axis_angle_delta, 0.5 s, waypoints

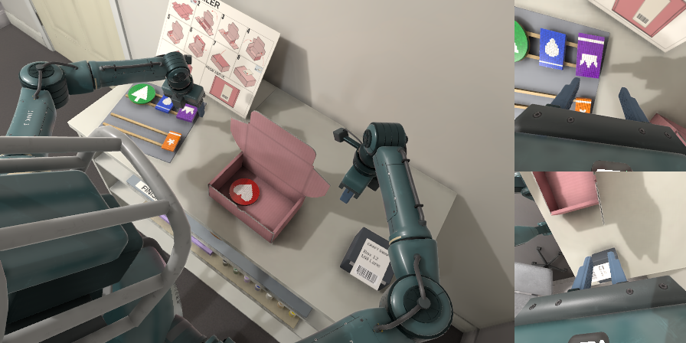R 560 -188 237, -1 0 -100, 100 1 -1, 28. L 576 357 92, 21 5 -98, 30 -95 2, 72. Base. Camera 65 -217 968, 46 26 -85, 62 -78 9

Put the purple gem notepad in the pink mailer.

right position: 0.0 0.0 0.0
left position: 3.4 4.4 -1.3; rotation: 0.06 -0.11 0.99 4.7
